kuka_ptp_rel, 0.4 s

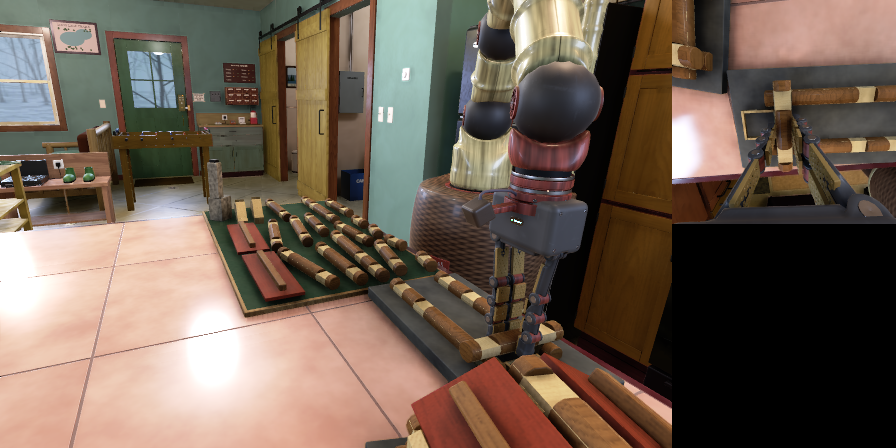R joints -32 35 20 75 0 49 -126, 607 362 53, -1 0 -100, -38 -92 0, 24. Torso joints 290. Camera 1075 524 331, -66 -69 -30, -73 68 1

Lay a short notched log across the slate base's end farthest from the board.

PTP_REL {A1 -0.05, A2 0.29, A3 0.04, A4 -0.17, A5 -0.02, A6 -0.08, A7 0.06}
GRIP(36.1)
